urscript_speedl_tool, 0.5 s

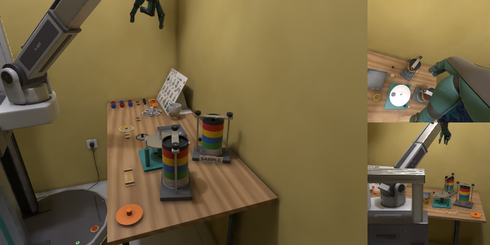R -140 -13 918, -18 98 9, 97 19 -12, 93, tips 15 -10 122, 24 103 119, 6 105 123, -9 31 78, -19 33 71. Base. Camera 1376, 0 40 91, 100 0 0

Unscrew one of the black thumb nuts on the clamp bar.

speedl(in_tool([0.002, -0.006, -0.001, 0.00, 0.00, 0.00]), a=5)
rq_move(0)
set_thumb([0.000, 0.000, 0.000])
set_index([0.000, 0.000, 0.000])
set_middle([0.000, 0.000, 0.000])
set_ring([0.000, 0.000, 0.000])
set_little([0.000, 0.000, 0.000])
set_base([0.021, -0.036, 0.000])
